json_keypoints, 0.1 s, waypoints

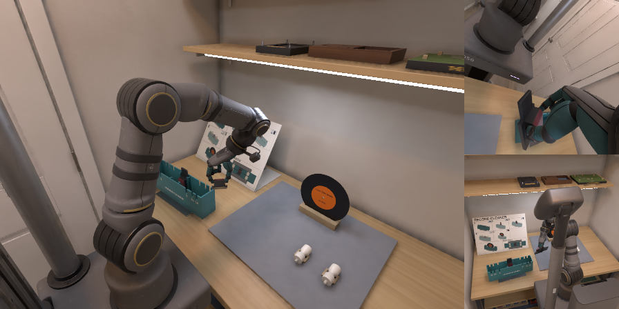R 363 94 200, 5 6 -100, -78 62 0, 18, tips 13 18 104, 13 59 105, 5 37 53. Base. Camera -15 -379 627, 59 64 -49, 74 -68 0
{"arm": {"points": [357.1, 87.0, 319.3, 378.0, 82.6, 199.7, 348.2, 106.2, 199.7], "thumb": [13.2, 17.7, 104.3], "index": [13.3, 59.1, 105.4], "middle": [5.1, 37.5, 53.3]}, "base": [0.0, 0.0, 0.000]}

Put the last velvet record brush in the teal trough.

{"arm": {"points": [366.1, 137.4, 334.4, 367.9, 122.4, 214.8, 351.4, 139.8, 214.8], "thumb": [14.0, 29.8, 101.7], "index": [13.7, 48.8, 103.2], "middle": [5.1, 37.5, 53.2]}, "base": [0.5, -0.6, 0.000]}
